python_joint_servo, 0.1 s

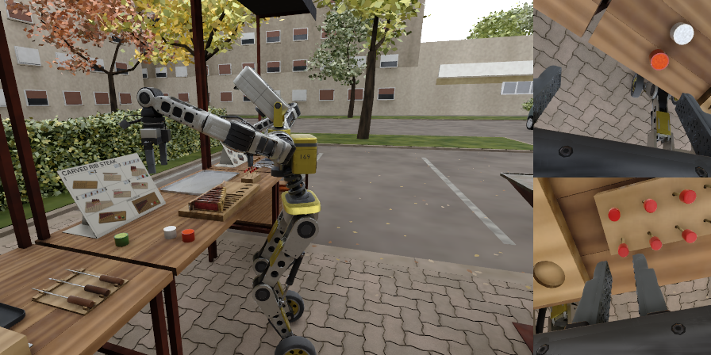R joints 48 131 -67 133 -77 65 26, 184 -454 130, 0 0 -100, -35 -94 0, 22. L joints 120 58 -97 71 -81 113 -166, 464 419 322, 0 0 -100, 0 -100 0, 110. Torso joints 396. Base. Camera 152 1340 518, -4 -97 -26, -100 4 -1
right.servo_j([0.838, 2.284, -1.163, 2.330, -1.348, 1.131, 0.456])
right.gripper.move(0.022)
left.servo_j([2.095, 1.007, -1.687, 1.233, -1.410, 1.972, -2.897])
left.gripper.move(0.110)
torso.move(0.396)
base.move(0.000, 0.000, 0.000)

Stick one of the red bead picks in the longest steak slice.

right.servo_j([0.837, 2.284, -1.175, 2.328, -1.357, 1.125, 0.433])
